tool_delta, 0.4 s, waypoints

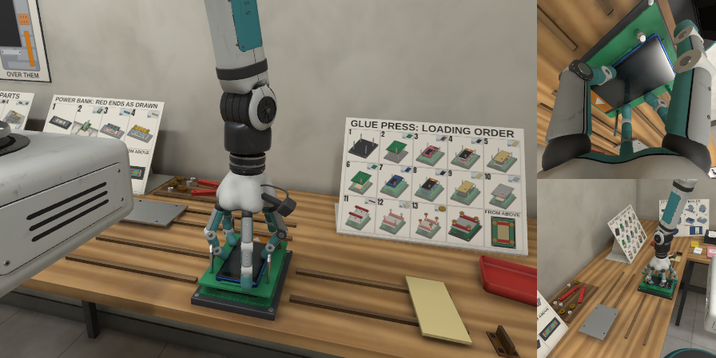R -29 300 489, 0 100 0, -98 0 22, 60, tips 0 -38 146, 93 -30 144, 22 31 146, -22 31 146, -93 -30 144. Base. Camera 361, 1 32 95, 100 -4 0

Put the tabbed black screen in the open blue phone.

R500500500500500500514t500493501i521493485m504505501r496505501l481494486
